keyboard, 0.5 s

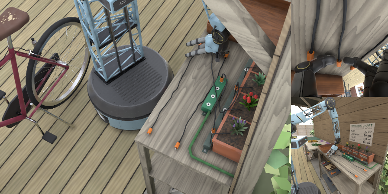R 226 1497 1251, -9 94 32, -99 -12 7, 20, tips 0 -23 158, 30 125 157, 0 21 160, -30 125 157. Camera 1506, -7 83 55, 100 8 0

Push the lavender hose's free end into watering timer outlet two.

> f5 x13 thumb 0 4 0 middle 0 -8 0
